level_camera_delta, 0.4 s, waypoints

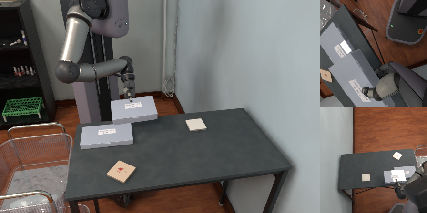R -123 587 931, 30 19 -93, -6 98 18, 28, tips 13 17 104, 17 58 105, 3 58 105, -11 58 102. Camera 676, 0 54 84, 100 -1 0

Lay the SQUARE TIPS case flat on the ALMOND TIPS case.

R405506458502505500485t499522494i500488497m500493498r500498500
